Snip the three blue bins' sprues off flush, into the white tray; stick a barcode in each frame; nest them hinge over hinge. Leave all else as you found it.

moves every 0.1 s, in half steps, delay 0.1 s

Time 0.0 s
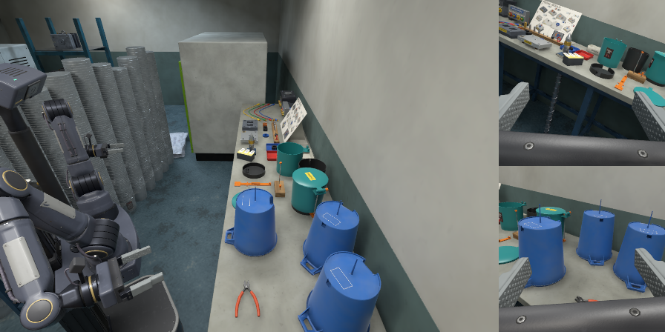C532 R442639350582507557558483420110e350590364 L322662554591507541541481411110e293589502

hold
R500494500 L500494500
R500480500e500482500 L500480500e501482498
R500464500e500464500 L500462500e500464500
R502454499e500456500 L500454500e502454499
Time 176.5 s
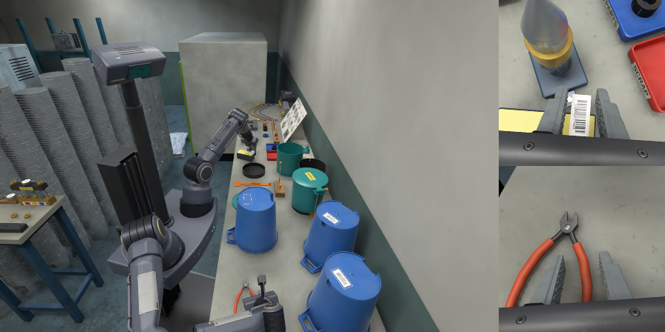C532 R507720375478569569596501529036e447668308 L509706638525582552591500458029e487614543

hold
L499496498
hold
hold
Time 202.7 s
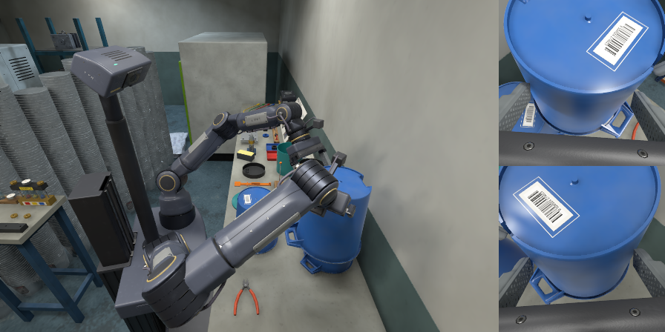C532 R557610381540573555582499442107e473600311 L557609409541572445420500440107e476596486

R480486616504486499500 L470490580498498499500e459486564
R481488618504486499500 L470492582498500501500e456488561
R479486619504486499500 L470492582498500501500
R480486616504486499500 L472492579498500499500
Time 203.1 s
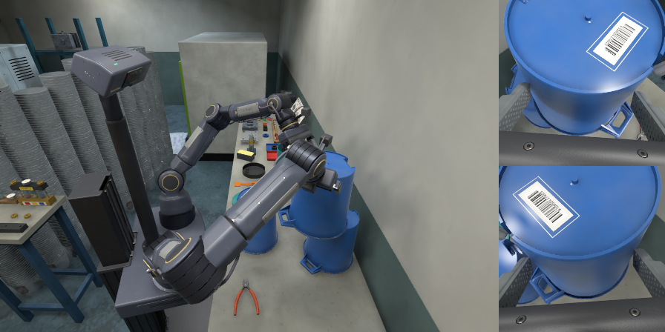C532 R555609399536574557585500447107e478597317 L553608427544573447423500436107e468594497

R479488619504486499500 L470492582498498499500e463510557
R479490617506486498500 L470494580498498499500e464512553
R479494617506482498500 L470498580498496501500e461512551
R479496613504480499500 L468500574498494501500e460512549
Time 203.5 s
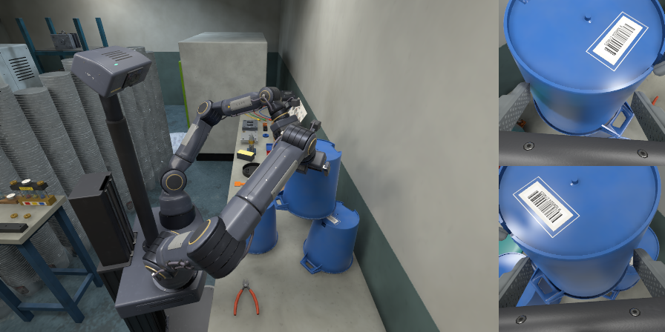C532 R552608423532573560588500453107e489596330 L548608451548573451429500430107e455594512

R478500609504480499500 L467504570498492499500e452508543
R479502598506480498500 L469506557498494499500e453504533
R480500573506484498500 L477502534498496499500e471504521
R484498551504488499500 L483500511e490508516
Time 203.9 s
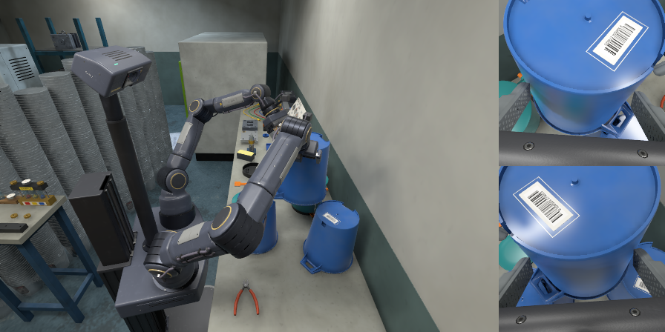C532 R549609440526573563593499462107e497597341 L543609468553572456436499423107e444595520

L490498495499504498500e501510510
R489494520
R490494516506494500500
hold
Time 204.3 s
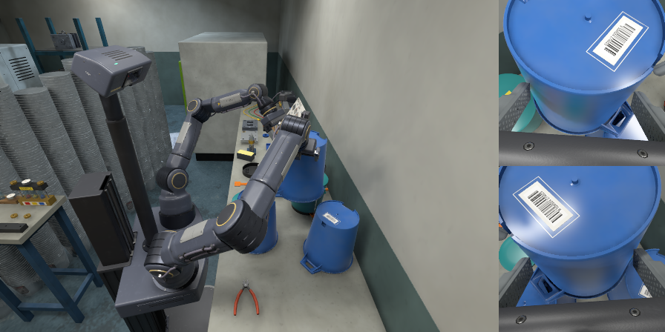C532 R549610442525573563593499464107e498597342 L542609470553573457437500422107e443595521

hold
B494504496
B484511488
L488494481 B473520479
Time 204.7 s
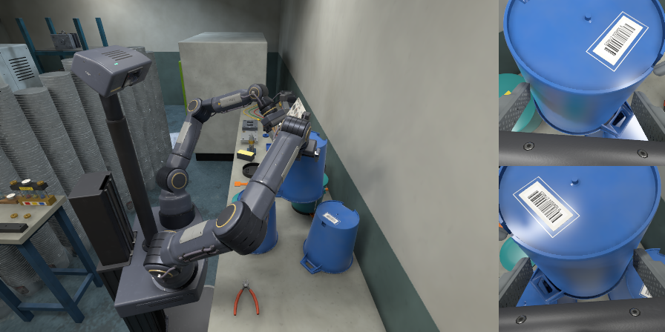C532 R547610441526573563593500462107e494598342 L541610468552573456436500423107e441595522

B463527472
B456532466
R487492520 B453534463
B451536461
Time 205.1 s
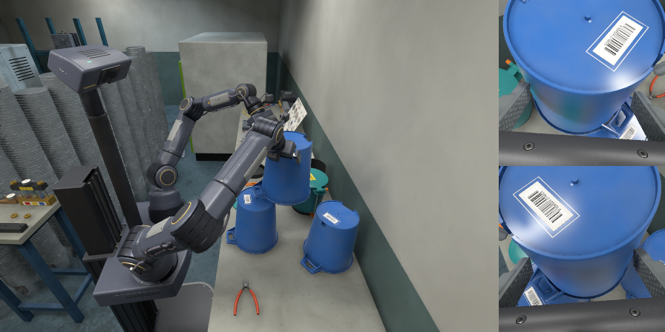C532 R528610437532573560589499454107e466597344 L524609465548573451429500430107e431595528

B452535463
B456532466
B463527471
B472520478
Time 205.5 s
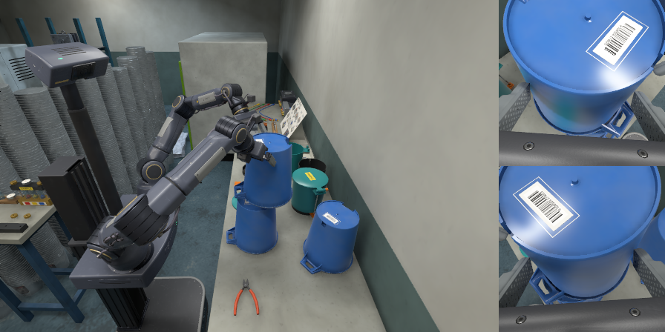C532 R508609435538573556583499445107e438598348 L507609464543573446422500437107e421595535

B482513486
hold
hold
hold
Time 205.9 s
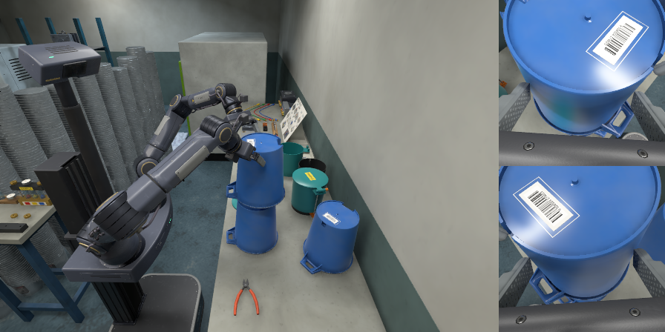C532 R504610435539573555582499443107e431598350 L504610463542573445420500439107e419595537

hold
hold
hold
hold
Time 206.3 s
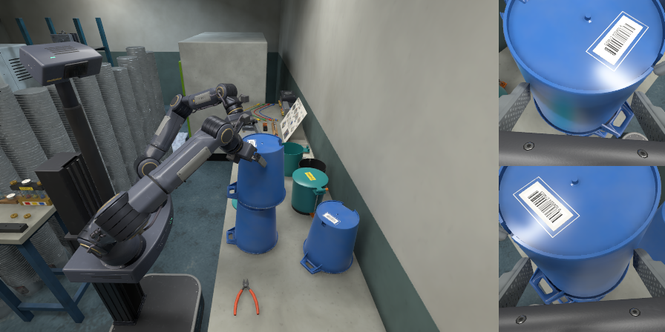C532 R504610435539573555582499443107e431598350 L504609463542573446420500439107e419595537

hold
R490494516504494499500 L487496479
R486494515504492499500 L480498477498506499500
R477498513 L472500475498504499500
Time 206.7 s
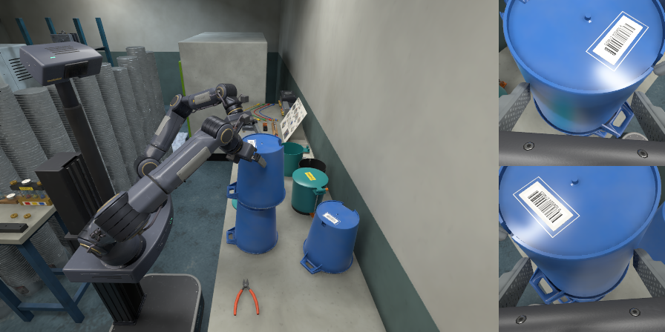C532 R503610434539573555582500443107e431598350 L503610463542573446421500439107e419595537

R472506510504490499500 L465508473496504499500
R474522510506490498500 L469524472496504499496
R479542513 L474544474498504499500
R486564515504492499500 L483566478
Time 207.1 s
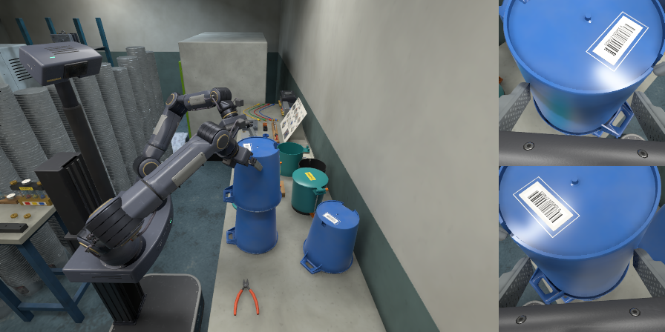C532 R499616433538573557584499445107e428599344 L498616461544573447423500436108e413593539

R493578517 L490582482
R495588518 L493592483
R493588519 L492592481
R491586517 L492588481
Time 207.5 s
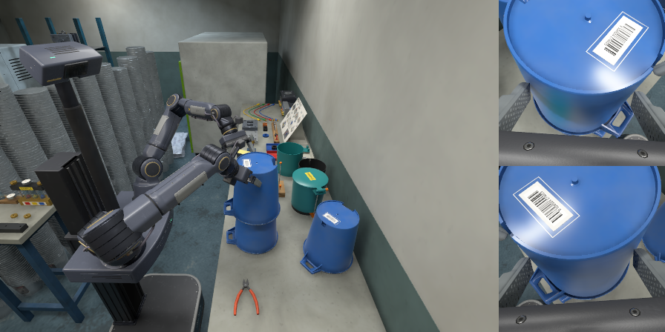C532 R500635433537573557584499446107e428604340 L498635461544573447423500436107e413597543

R493586517 L492590481
R493582519 L494586481
R493580519 L494582481
R493566519 L492570481
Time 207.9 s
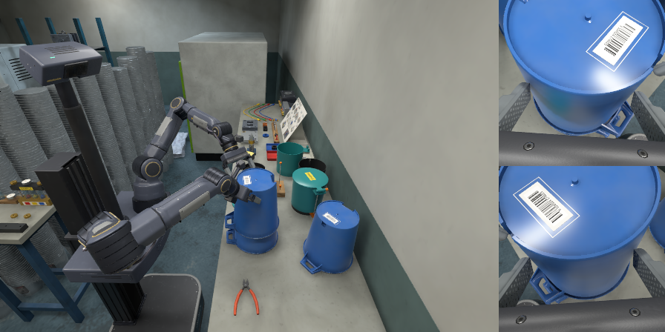C532 R500655433538573557584499446107e430609337 L499654461544573447423500436107e416602546

R493552519 L492554481
R493534519 L492538481
R493520519 L492524481
R493510519 L492512481
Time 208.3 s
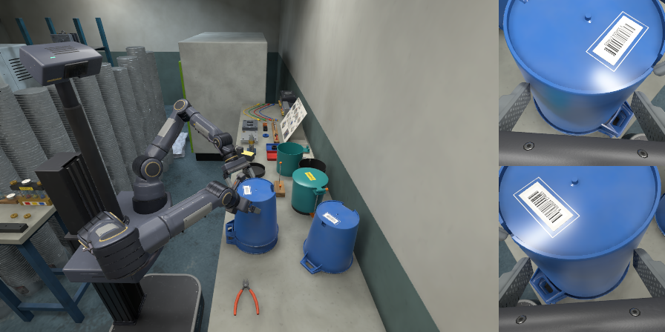C532 R500664433537573557584499446107e432612336 L499664461544573447423500436107e418604546

R493502519 L494504481
L494500481
hold
hold
R493498512504494499510 L494500487498508501510
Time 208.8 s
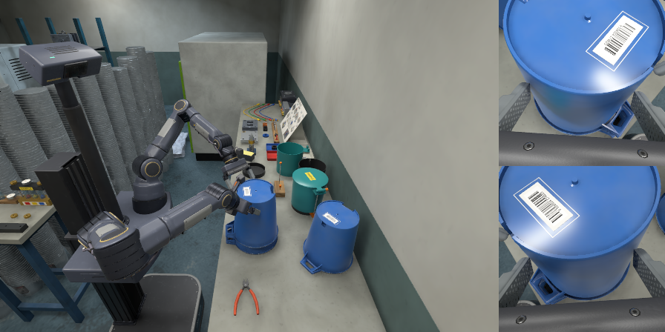C532 R500665433538573557584499446107e432612336 L498665461544572447423501436107e419604546

R493498506 L494498493
R496490495 L493490504
R497476482 L494478516
R500452473 L498452521498502501500
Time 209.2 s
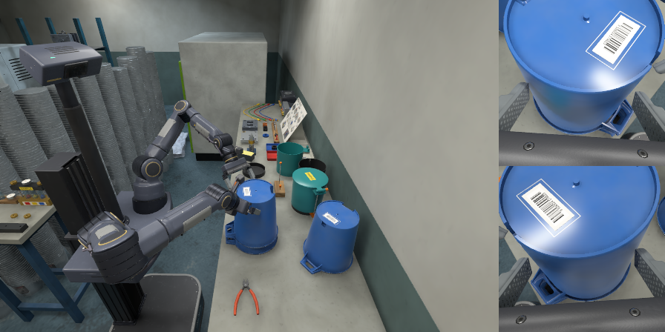C532 R500663431537572559585500447110e431613334 L498663463543572445421500439110e417606549

R505432474498498499500 L500430508
R514430469491498492500 L507424481e504476478
R525432459487498485500 L518428455
R534440452484498480500 L526442434503500497500
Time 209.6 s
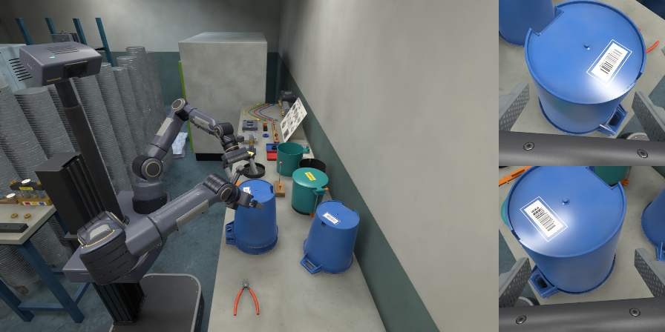C532 R502650425539573556585494448110e428611333 L499649461542572445421499439110e416603547

R540444451479498477500 L530454424
R532454461482498480500 L525466438503500495500
R522466475488498487500 L517478459
R509482487494498493500 L507488481501500498500
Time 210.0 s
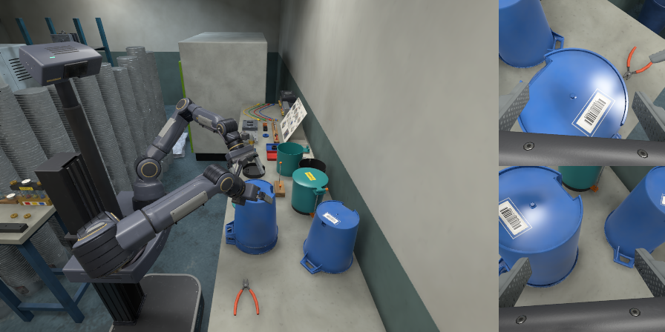C532 R510639416549573548584475452110e425606334 L506641447544572446421502439110e425600537

R501492496497500497500
R498498501
hold
hold
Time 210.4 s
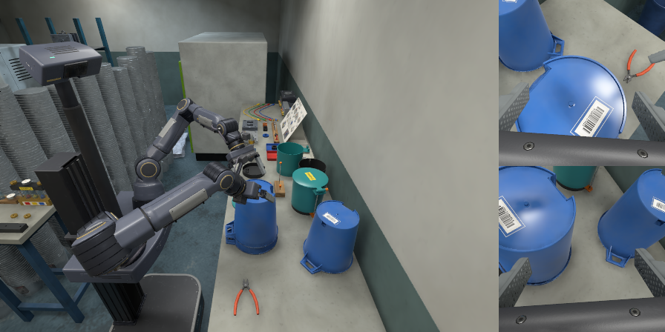C532 R511638415550573546584473453110e425606334 L506640446544572447421503439110e427599534

hold
R498500499 L498498499
L497498497
hold
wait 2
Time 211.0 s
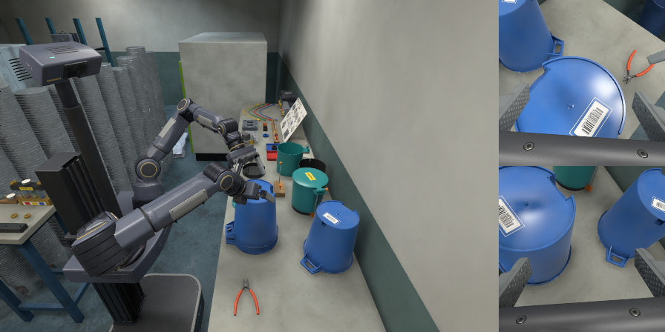C532 R511638415550573546584473453110e425606334 L506640445544572447421503439110e427599534

B502498503
R498498499 B509493514
B520486528
B531478542
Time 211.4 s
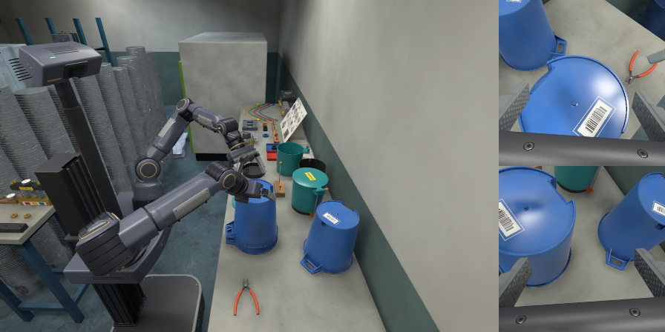C532 R515637418548573548586472456110e433606334 L509639449547572448424503435110e427599534

B538473553
R499500498 L499500498 B545468564
B550466570
B552465572
